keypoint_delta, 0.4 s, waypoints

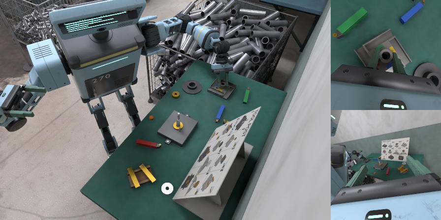R -480 649 592, 100 7 -4, -4 -1 -100, 110. L 317 963 999, 9 82 -57, -99 0 -17, 34. Base. Camera 1003, -1 76 64, 100 1 0

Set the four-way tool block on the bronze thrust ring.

R500500500 L500492499510499502490499499 B500500500
